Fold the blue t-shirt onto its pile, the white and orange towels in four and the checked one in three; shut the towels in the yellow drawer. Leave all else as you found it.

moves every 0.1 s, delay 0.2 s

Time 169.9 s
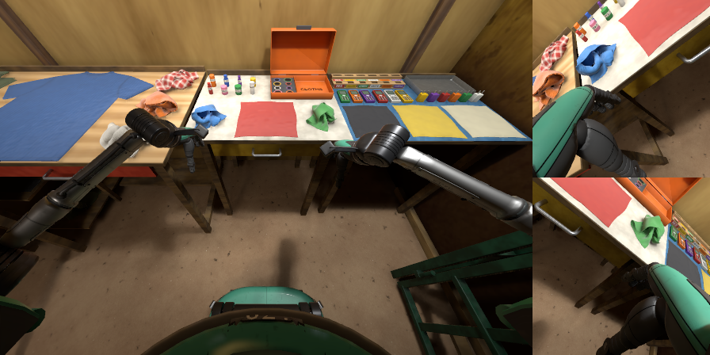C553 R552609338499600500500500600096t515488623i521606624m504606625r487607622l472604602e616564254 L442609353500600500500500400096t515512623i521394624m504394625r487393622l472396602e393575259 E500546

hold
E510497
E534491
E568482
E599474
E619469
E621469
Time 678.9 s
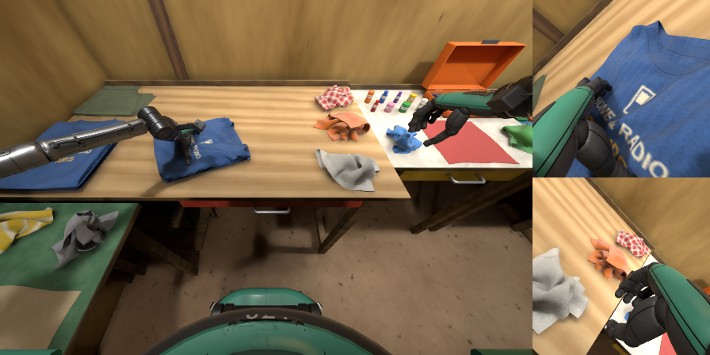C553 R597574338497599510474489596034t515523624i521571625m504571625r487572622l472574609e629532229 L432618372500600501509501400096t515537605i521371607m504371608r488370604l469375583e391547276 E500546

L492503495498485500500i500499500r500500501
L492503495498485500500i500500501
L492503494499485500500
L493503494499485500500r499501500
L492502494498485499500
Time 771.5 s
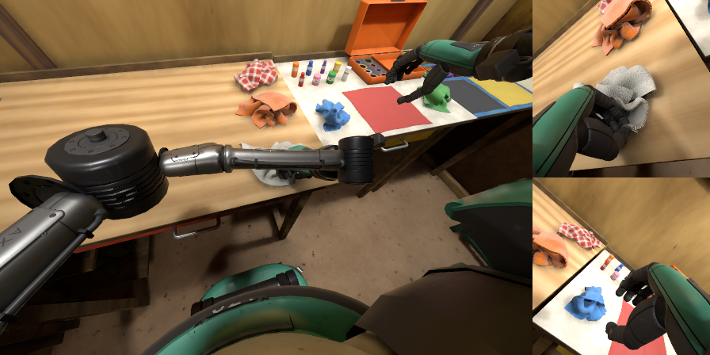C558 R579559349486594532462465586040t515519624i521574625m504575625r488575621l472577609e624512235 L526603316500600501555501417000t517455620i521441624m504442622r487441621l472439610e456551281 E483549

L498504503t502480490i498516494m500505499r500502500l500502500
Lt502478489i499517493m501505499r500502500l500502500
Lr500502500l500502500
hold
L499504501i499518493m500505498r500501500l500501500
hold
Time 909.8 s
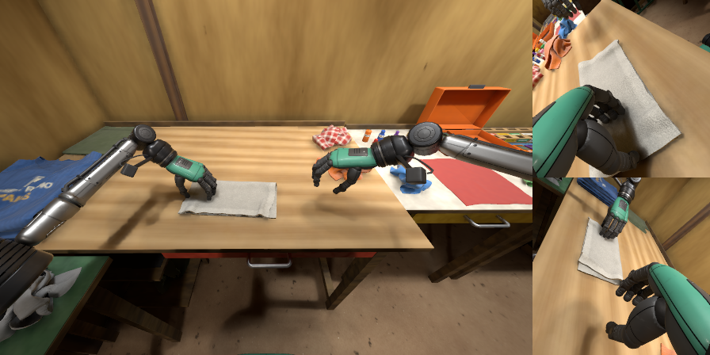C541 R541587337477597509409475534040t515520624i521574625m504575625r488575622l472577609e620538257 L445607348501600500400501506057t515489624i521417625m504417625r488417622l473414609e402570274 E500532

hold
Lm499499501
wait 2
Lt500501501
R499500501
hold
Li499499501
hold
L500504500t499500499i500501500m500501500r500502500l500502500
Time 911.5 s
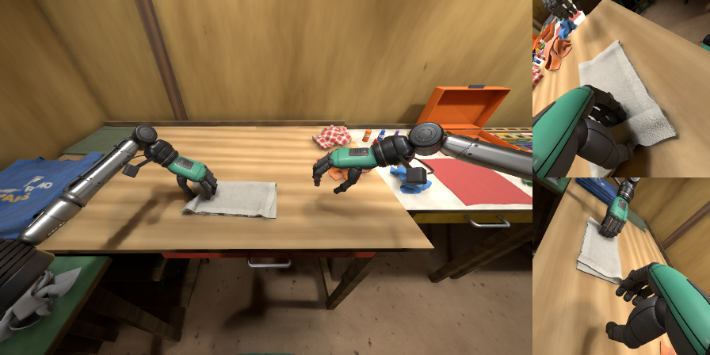C542 R542587337477597509410475535040t515520624i521574625m504575625r488575622l472577609e620538257 L446607348501600500400501506026t516468622i521428625m504425624r488423622l473421609e402570274 E500532

L501502500t499513504i500497501m500499501r500499500l500499500
L502502500t498520506i500493502m500496502r500497500l500497500
L502503499i500494502m500497502r500499500l500499500
L503503499i500494502l500501500
L503503499t500501500i500498501m500500501r500502500l500503500
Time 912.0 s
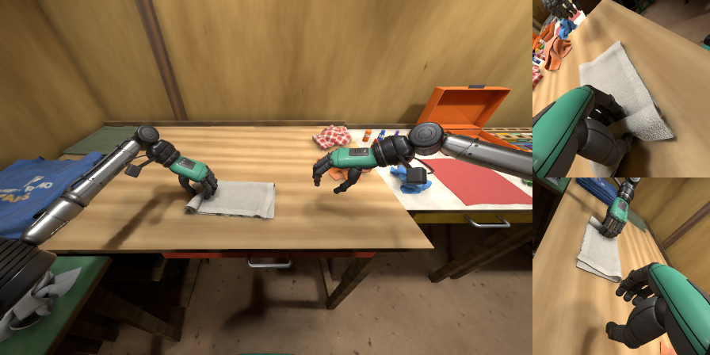C542 R542587337477597509410475535040t515520624i521574625m504575625r488575622l472577609e621538257 L447607348501600500400501505021t516468622i521434624m504431624r488428621l473426609e402570274 E500532

L503503500t500498500r500502500l500503500
L503503500t500495500i500500501m500501501r500502500
L503503499t500494499i501500500m500499501r500506500l500506500
L503503499t501485496i500505499m500502500r500506500l500506500
L502503500t502475492i500511497m500505499r500506500l500507500
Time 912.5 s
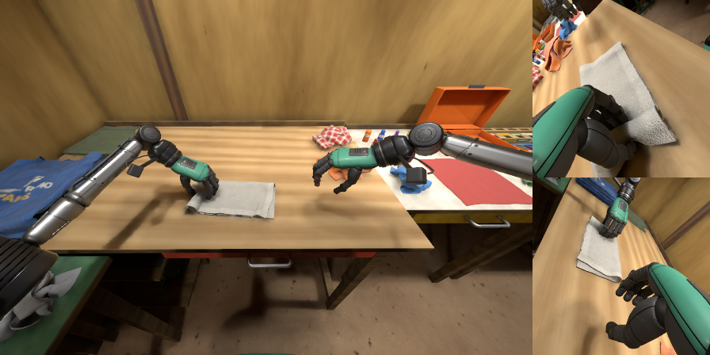C542 R542587337477597509410475535040t515520624i521574625m504575625r488575622l472577609e621538257 L449607348501600500400501505028t515476625i521434625m504433624r488430621l473428609e403570274 E500532

L502503500t503472489i499513496m500507498r500504500
L502503499t503476489i499514495m500506498r500503500
L502503499t503477489i499514495m500506498r500503500l500502500
L502502500l500502500
L503502500t503477489i500515495m500507498r500502500l500502500
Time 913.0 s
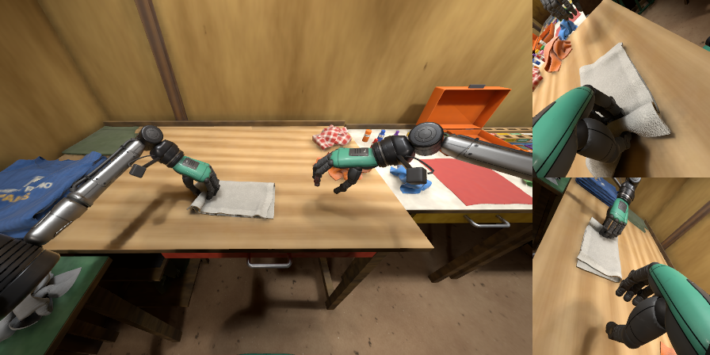C542 R542587337477597509410475535040t515520624i521574625m504575625r488575622l472577609e620538257 L450607348501600500400501505008t516461621i520439624m504437623r488438621l473436609e403570274 E500532

Lm500507499r500502500l500502500
L503502499t503476489i500516495r500502500
L503503499t503475488m500507498r500502500l500502500
L503503499t503474488i500517494m500507498r500502500l500502500
Lm501508498r500502500l500502500
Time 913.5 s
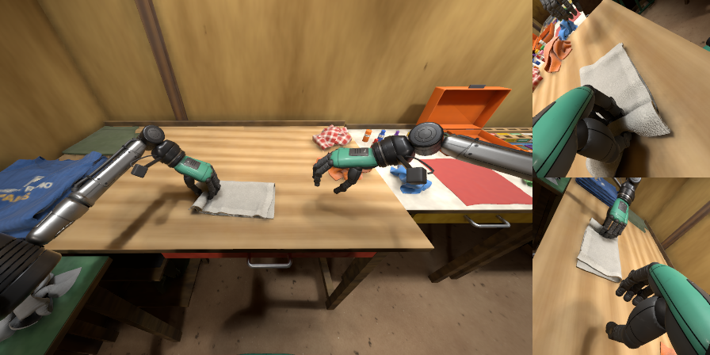C542 R542587337477597509410475535040t515520624i521574625m504575625r488575622l472577609e621538257 L451607348501600500400501505007t516461622i520439624m504439624r488441621l473439609e404571274 E500532

Lr500502500
Lt503473487i499518493r500502500l500501500
L501503499m500508497l500501500
hold
L501503499r500502500l500501500
Lt503472486
hold
Li498518493
hold
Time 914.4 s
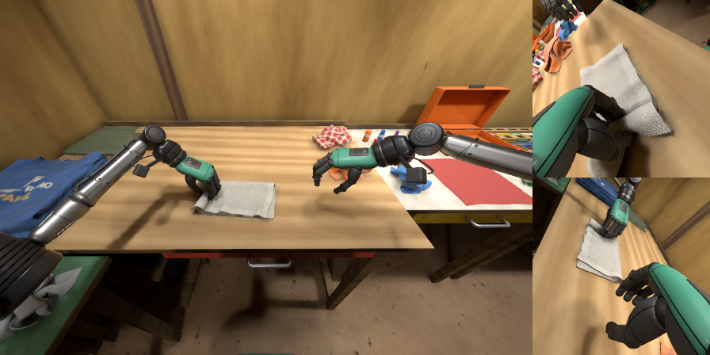C542 R542587337477597509410475535040t515520624i521574625m504575625r488575622l472577609e621538257 L452607348501600500400501505006t516461622i521440625m504440624r488444622l473442609e404571275 E500532

hold
L501502499t503472486i499519493m500508497l500501500
L502500500
L504496500
L506492499t503471486m501509497r500502500
L507489499
L507488499l500501500
L507488499t503470485i499520492
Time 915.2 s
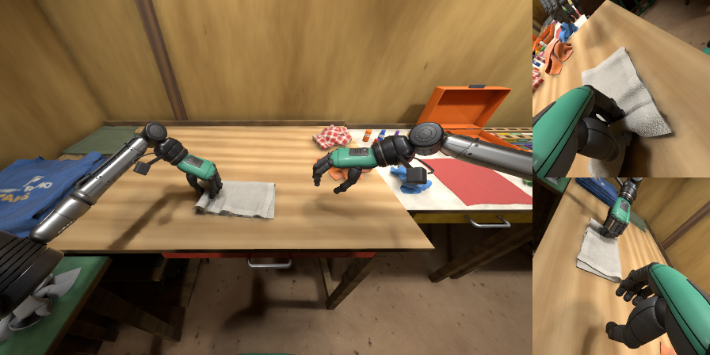C542 R542587337477597509410475535040t515520624i521574625m504575625r488575622l472577609e621538256 L454605348500600500400500506005t516461623i521440625m504441625r488445622l473443609e404570275 E500532

L508488500
L508488500
L509489499m500510496e501494504
L509489499r500502499
L509489499
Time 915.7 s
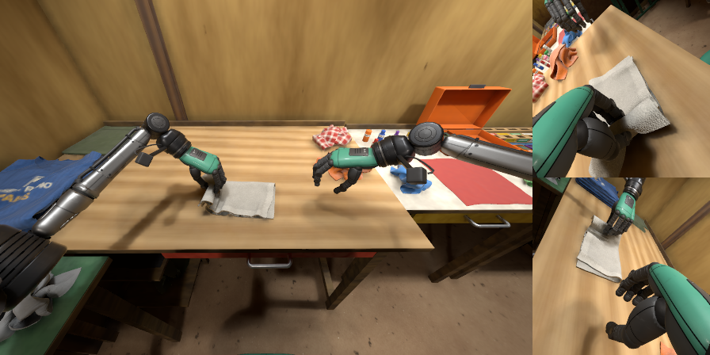C542 R542587337477597509410475535040t515520624i521574625m504575625r488575622l472577609e621538256 L458599347500600500400500505005t516461623i519440625m504441625r487445622l473444609e405569277 E500532

L510490499l500501500
L511490500
L511491500
L511491499
L511491499
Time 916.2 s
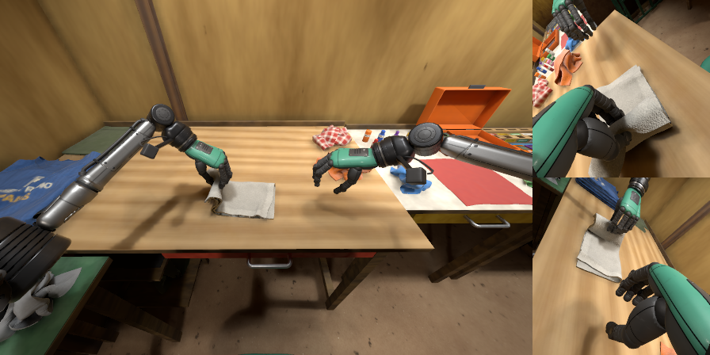C542 R542587337477597509410475535040t515520624i521574625m504575625r488575622l472577609e621538257 L464593347500600500400500506005t516461623i519440625m503441625r487446622l473445609e407567279 E500532

L511491499
L511492499
L510494499
L507495499
L505497500
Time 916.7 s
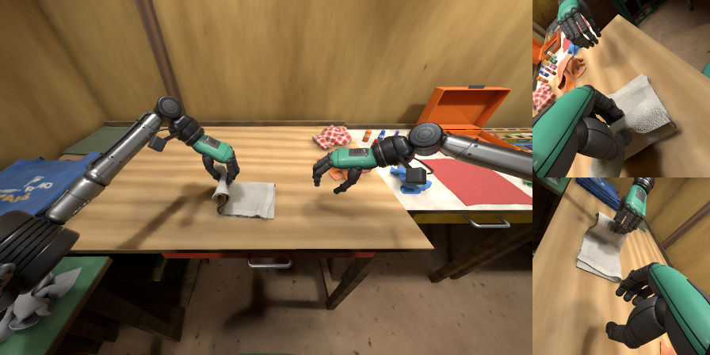C542 R542587337477597509410475535040t515520624i521574625m504575625r488575622l472577609e621538257 L469589347500600500400500506005t516461623i519440625m503441625r487446622l473445609e409566281 E500532

L502498500
hold
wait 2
L501501499
L503502499
L506503499500500499500
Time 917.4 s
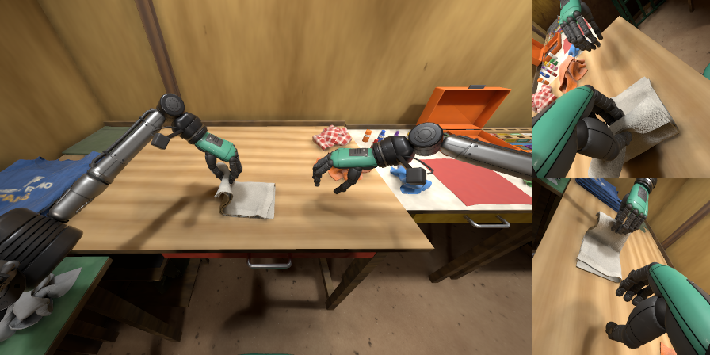C542 R542587337477597509410475535040t515520624i521574625m504575625r488575622l472577609e621538257 L471588347500600500400500506005t516461623i519440625m503441625r487446622l473445609e410566282 E500532

L508504499
L509505499500500498500
L509506499500500498500
L509507499500499498500
L510507499500499498500
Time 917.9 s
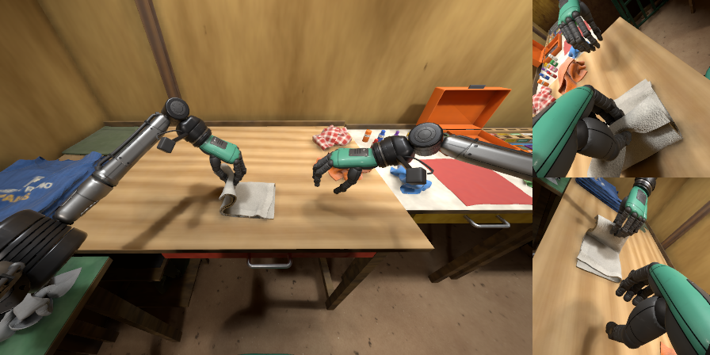C542 R542587337477597509410475535040t515520624i521574625m504575625r488575622l472577609e621538257 L474590346502600500400502506005t516461623i519440625m503441625r487446622l473445609e411567282 E500532

L509508499500500498500
L508508499500500498500
L508509499500500497500
L508509499i500521492
L507510499500500498500
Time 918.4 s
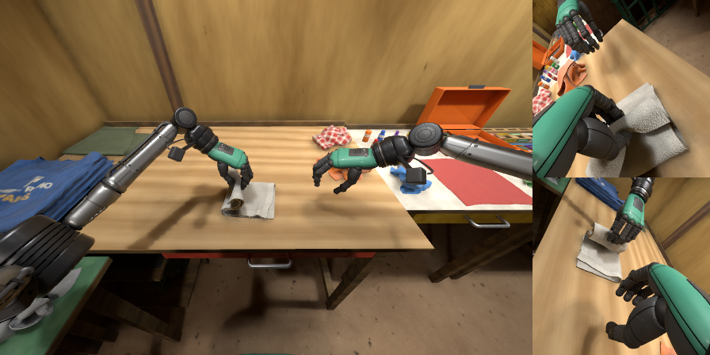C542 R542587337477597509410475535040t515520624i521574625m504575625r488575622l472577609e621538257 L479594346506600499400506505005t516461623i519440626m503441625r487446622l473445609e413570281 E500532

L506509499500500498500t504470485
L506509499
L505508499500500499500
L503506499
L502503500
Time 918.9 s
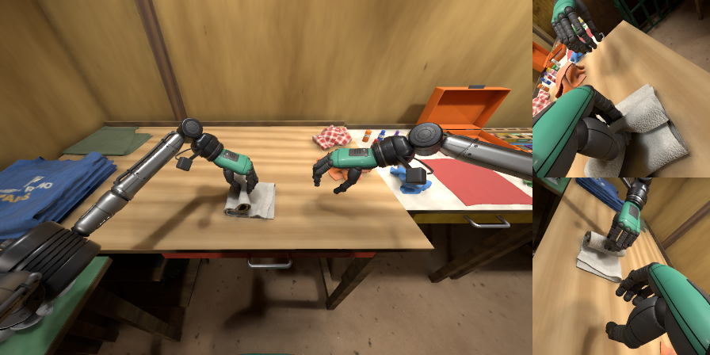C542 R542587337477597509410475535040t515520624i521574625m504575625r488575622l472577609e621538257 L483599346510600499401510505005t515461623i517440626m503441625r487446622l473445609e415573280 E500532

L501501500r500502500
hold
hold
L499500500500500498500
L499500500500500495500t504473487i503520492m501509496
L499500500500500494500t503480491i503516494m501507497r500499499l500499500
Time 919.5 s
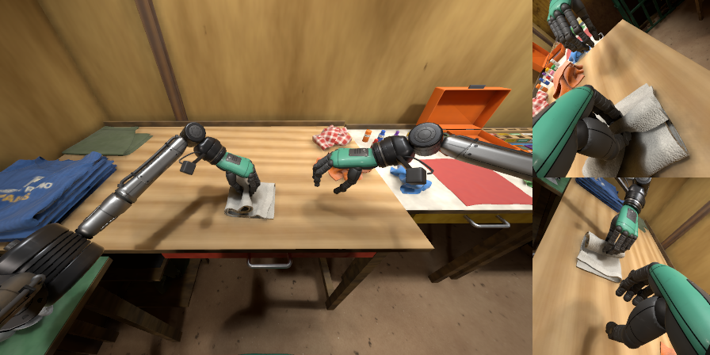C542 R542587337477597509410475535040t515520624i521574625m504575625r488575622l472577609e621538257 L484601345510599499401510505005t515461623i517440626m503441625r487447622l473445609e415574280 E500532

L500500500500500494500t501495498i503507498m501502499r500495499l500495500
L501499499499499494500t499506501i502499499m501498500r501493499l500494500
L501499499499499494500t499506502i502500500r501493500l500493500
L500499499500500494500t499510501i502496499m500495499r500492500l500492500
L500499500500500494500t499507501i501498500m500497500r500496500l500495500
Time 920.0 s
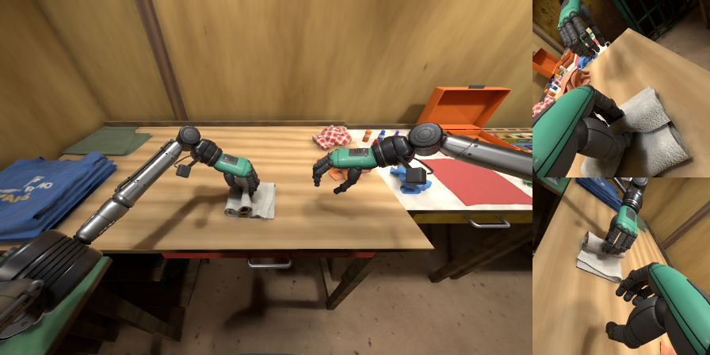C542 R542587337477597509410475535040t515520624i521574625m504575625r488575622l472577609e621538257 L485601345520598499402520505008t516463623i520439626m504440626r487442621l473441609e415576278 E500532

L500498500500500494500t499509500i501494499m500494500r500494500l500493500
L500499500500500494500t500502500i500498500m500498500r500498500l500497500
L500499500499500494500t500503500i499495500m500495500r500495500l500494500
L501498500499500494500t501500500i499498500m500498500r500497500l500497500
L501498499500500494500t500504500i499495500m500495500r500494500l500494500
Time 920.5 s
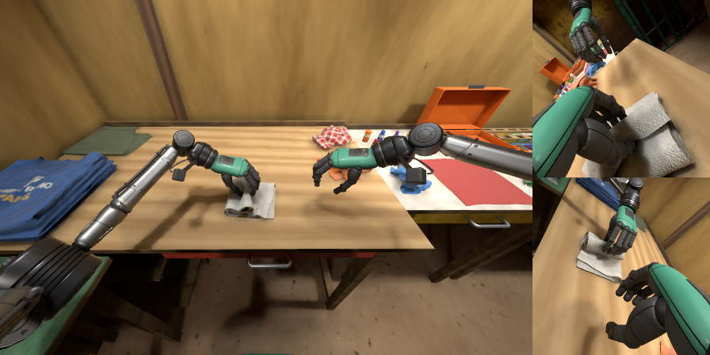C542 R542587337477597509410475535040t515520624i521574625m504575625r488575622l472577609e621538257 L485600345531595499405531505026t515475625i522434625m504434625r488434621l473432609e414578276 E500532

L500499499500500494500t500502500i500498500m500498500r500498500l500498500
L500498500500500494500t500506500i500495500m500495500r500495500l500495500
L500498500500500494500t500502500i500498500m500498500r500499500l500499500
L500498500500500494500t500506500i500494500m500494500r500494500l500494500
L500498500499500494500t500502500i500498500m500498500r500498500l500498500e499501498
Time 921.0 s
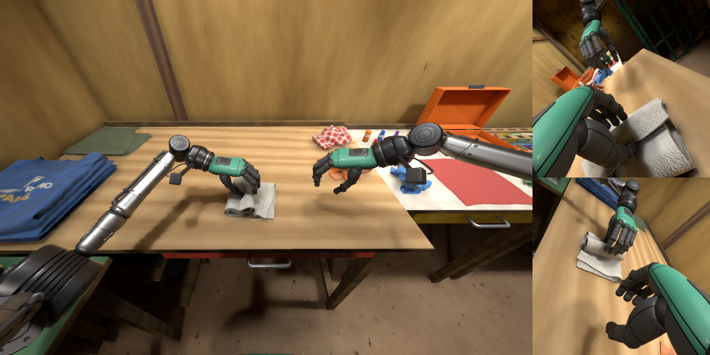C542 R542587337477597509410475535040t515520624i521574625m504575625r488575622l472577609e621538257 L486599345542591498409542505033t515477625i521429625m504429625r488428622l473426609e415580275 E500532

L500498500499500494500t500506500i500494500m500494500r500494500l500494500
L499498500500500494500
hold
hold
hold
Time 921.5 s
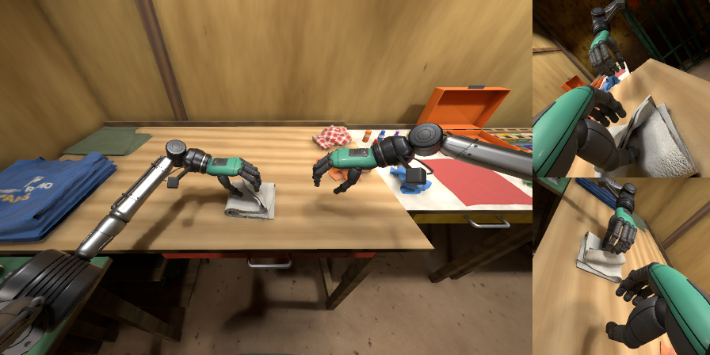C542 R542587337477597509410475535040t515520624i521574625m504575625r488575622l472577609e621538257 L486598345551586497414552504047t515484625i521422625m504422625r488422622l473419609e415582273 E500532

hold
hold
hold
hold
hold
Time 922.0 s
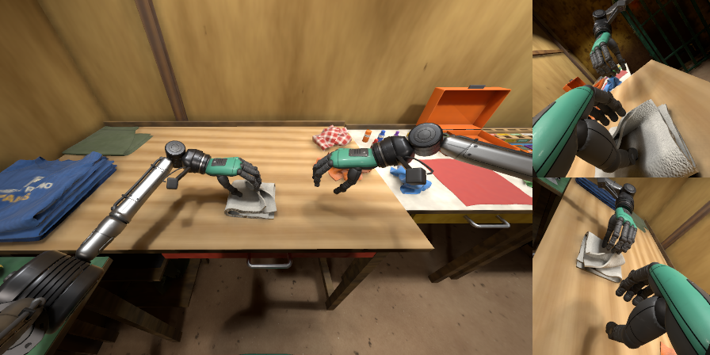C542 R542587337477597509410475535040t515520624i521574625m504575625r488575622l472577609e621538257 L486598345552585497415552504049t515485625i521421625m504421625r488421622l473419609e415582273 E500532

hold
hold
hold
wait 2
R503497498500501500500 L500499500500500501500t500501500r500499500l500499500
R507495496500503500500 L500499500500500503500t500506500i500495500m500495500r500495500l500497500
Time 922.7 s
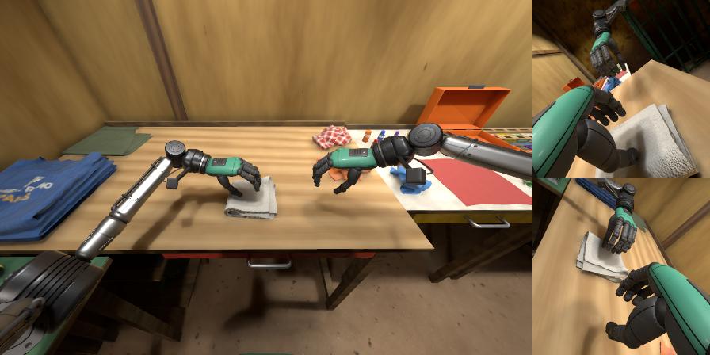C542 R542587337477597509410475535040t515520624i521574625m504575625r488575622l472577609e621538257 L486598345552585497415552504049t515485625i521421625m504421625r488421622l473419609e415582273 E500532

R513492494500507500500 L501500500500500507500
R519489492500509500500 L501500500500499510500r500496500l500497500
R523486489500511500500 L501499501501499511500l500497500
R525485488500512500500 L501500501501499512500
R526486488500513500500 L502500501501499513500
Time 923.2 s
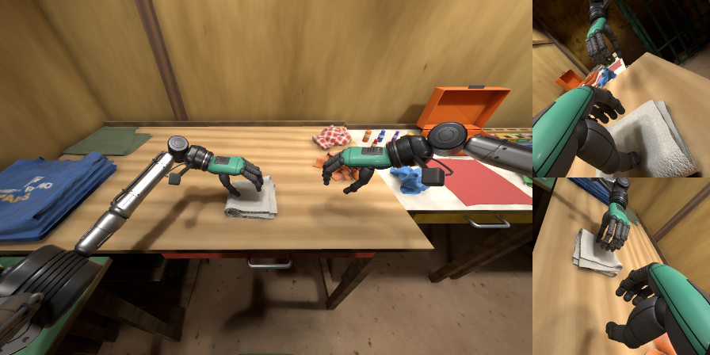C542 R548583334478597511414475545040t515520624i521574625m504575625r488575622l472577609e623537250 L486599346542591498409542504059t514491625i521416625m504416625r488416622l473415609e414580275 E500532

R526487488500513500500 L502500500500499512500
R527488488500513501500 L502500500500499511500
R527489488501513501500 L501502500500500509500
R528490488501513501500 L501502500501500508500
R528491488501513501500 L501502500501500508500
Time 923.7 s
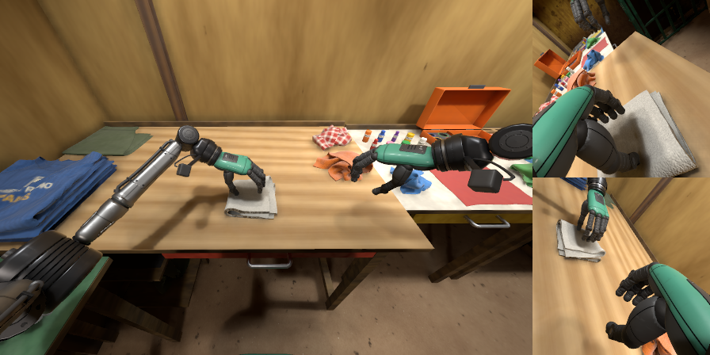C542 R562576328481597517428474564040t515520624i521574625m504575625r488575622l472577609e628537233 L486599346522598499402522502060t515491625i521416625m504416625r488416622l473413609e415576278 E500532

R528491488501513501500e500506468 L501501500501500508500
R527491488501512501500e499508470 L501502500500500508500
R526492489501512501500e497507474 L501502500500500508500
R523493490501511501500e496505477 L501501500500500507500
R516496492500507500500 L501501499500500505500
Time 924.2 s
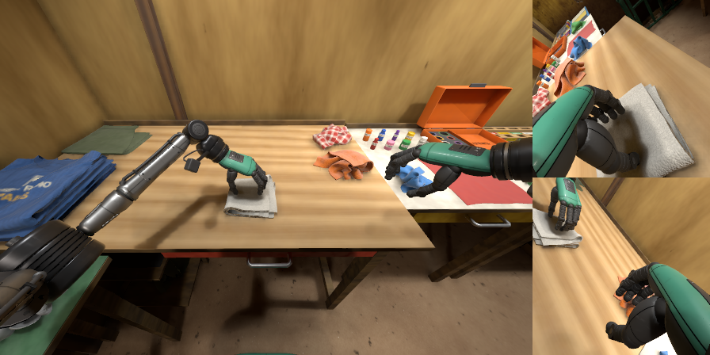C542 R577571322484596524445471579040t515520624i521574625m504575625r488575622l472577609e628539215 L486600346507600500400507503060t515491625i521416625m504416625r488415622l473413609e416573281 E500532

R510497495500504500500 L501502499500500503500
R505497499500502500500
R501499500500501500500
R500500500
hold
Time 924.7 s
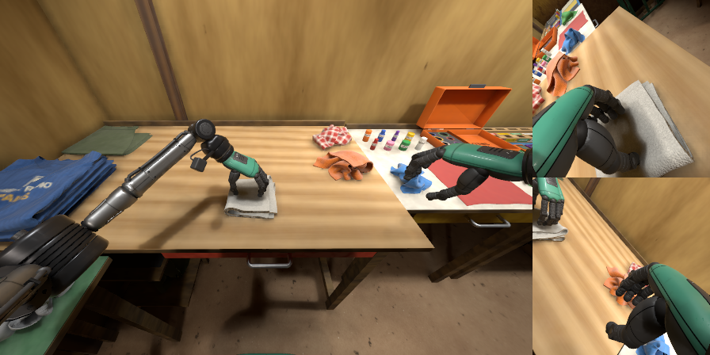C542 R584569319486596526454470584040t515520624i521574625m504575625r488575622l472577609e627541207 L486601346500600500400500503060t515491625i521416625m504416625r488415622l473413609e417571282 E500532

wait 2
L499500500
L498500499 B501499500
L498499498 B502498500
L497499498 B502497500
L496500498 B502496500
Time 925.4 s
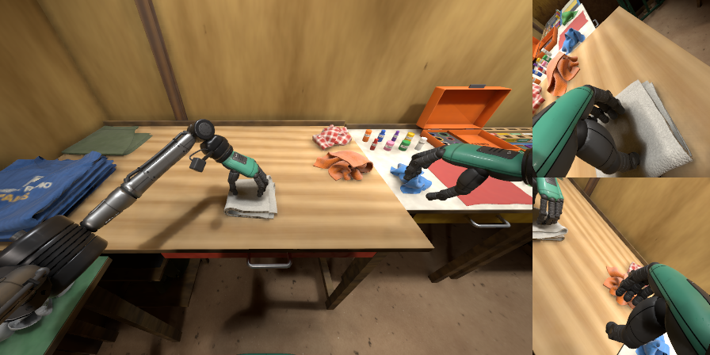C542 R584569319486596526454470584040t515520624i521574625m504575625r488575622l472577609e627541207 L486601346500600500400500503060t515491625i521416625m504416625r488415622l473413609e417571282 E500532

L495500496 B503494500
L494500495 B505493500
L493500495 B505492500
L492500495 B505492500
L491500494 B506491500
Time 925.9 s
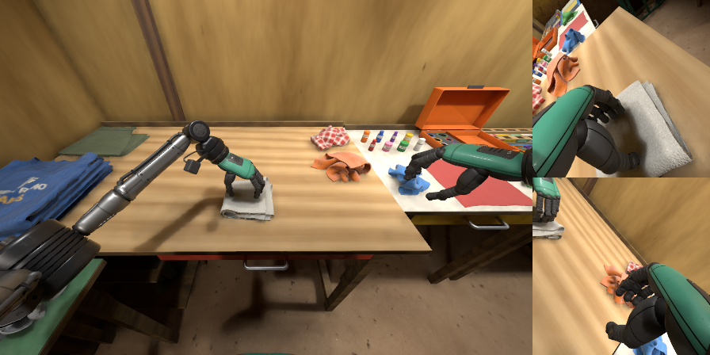C542 R584569319486595526454470584040t515520624i521574625m504575625r488575622l472577609e626541207 L483601344500600500400500503060t515491625i521416625m504416625r488415622l473413609e414572281 E500532

L490499493 B507490500
L490500493 B507489500
L489500493 B508489500
L488500492 B508488500
L487500492e487497492 B508487500
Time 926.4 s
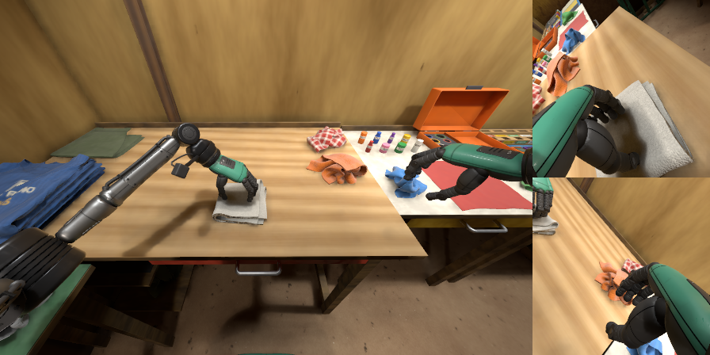C542 R584569319486596526454470584040t515520624i521574625m504575625r488575622l472577609e626541207 L478601340500600500400500503060t515491625i521416625m504416625r488415622l473413609e409573277 E500532

L488499491 B508486500
L487499491 B509486500
L487500491 B509486500
L486500491 B510486501
L486500491 B510486501
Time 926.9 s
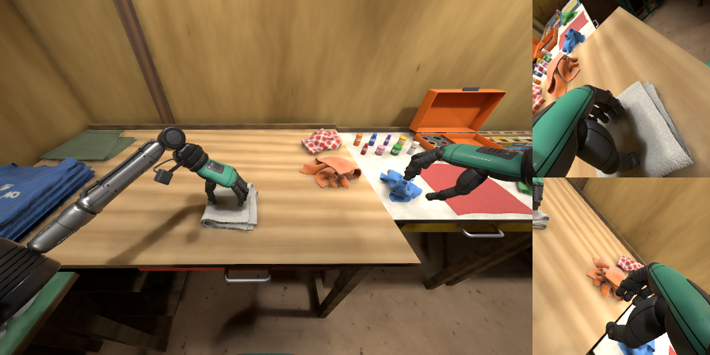C542 R584569319486595526454470584040t515520624i521574625m504575625r488575622l472577609e626541207 L471601336500600500400500503060t515491625i521416625m504416625r488415622l473413609e402572272 E500532

L486500491 B509486500
L486500491 B509486499
L486499490 B509486500
L487500491 B509486500
L487500491 B509486500
